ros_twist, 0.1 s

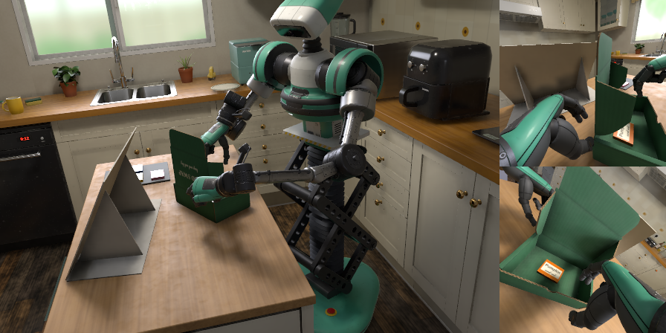R 430 -48 969, 2 2 -100, 100 -4 2, 59, tips 15 10 124, 24 84 125, 6 84 125, -10 40 65, -22 39 59. L 564 131 957, -25 -57 -78, -72 65 -25, 34, tips 15 -22 124, 23 -71 125, 7 -71 125, -10 -40 66, -21 -39 60. Base. Camera 1056 1147 1516, -49 -78 -39, -82 56 -8

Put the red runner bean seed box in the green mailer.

right_twist: {linear: {x: 0.004, y: -0.236, z: 0.004}, angular: {x: 0.00, y: 0.01, z: -0.26}}
right_gripper: {position: 0.059}
right_thumb: {thumb_x: 0.000, thumb_y: 0.000, thumb_z: 0.000}
right_index: {index_x: 0.000, index_y: 0.000, index_z: 0.000}
right_middle: {middle_x: 0.000, middle_y: 0.000, middle_z: 0.000}
right_ring: {ring_x: 0.000, ring_y: 0.000, ring_z: 0.000}
right_little: {little_x: 0.000, little_y: 0.000, little_z: 0.000}
left_twist: {linear: {x: 0.018, y: 0.001, z: -0.050}, angular: {x: 0.15, y: -0.51, z: -0.40}}
left_gripper: {position: 0.034}
left_thumb: {thumb_x: 0.000, thumb_y: 0.000, thumb_z: 0.000}
left_index: {index_x: 0.000, index_y: 0.000, index_z: 0.000}
left_middle: {middle_x: 0.000, middle_y: 0.000, middle_z: 0.000}
left_ring: {ring_x: 0.000, ring_y: 0.000, ring_z: 0.000}
left_little: {little_x: 0.000, little_y: 0.000, little_z: 0.000}
cmd_vel: {linear: {x: 0.000, y: 0.000}, angular: {z: 0.00}}
